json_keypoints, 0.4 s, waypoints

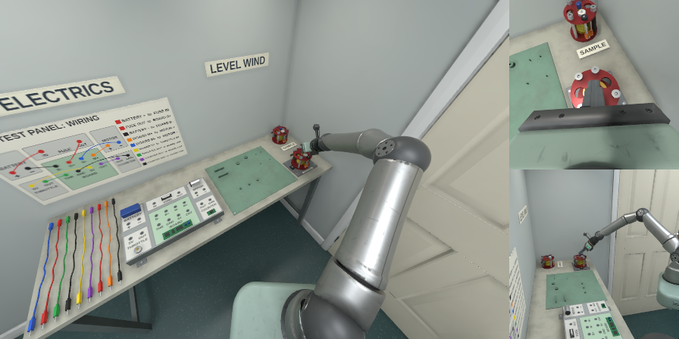R 777 -97 122, 68 20 -71, 29 -96 1, 0. Head 2 45. Camera 12 153 719, 70 3 -71, 4 -100 0
{"arm": {"points": [695.5, -120.6, 206.6, 774.1, -87.3, 121.7, 779.8, -106.5, 121.8]}, "head": [0.039, 0.792]}

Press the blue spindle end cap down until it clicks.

{"arm": {"points": [697.0, -120.8, 190.1, 774.0, -87.4, 103.8, 779.8, -106.8, 103.8]}}
